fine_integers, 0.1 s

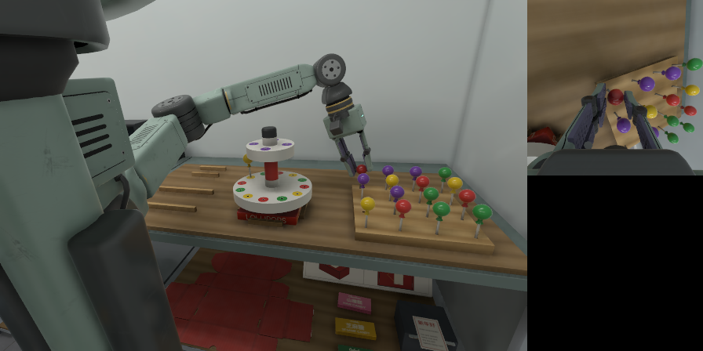R 658 -407 94, -6 -35 -93, -38 -86 35, 30. Base. Camera 6 -255 335, 92 14 -38, 12 -99 -6
65782,-40685,9383,27205,-5549,151,2953,0,0,0

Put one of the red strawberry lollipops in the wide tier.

65773,-40673,9379,27207,-5549,149,2097,-1,-4,0
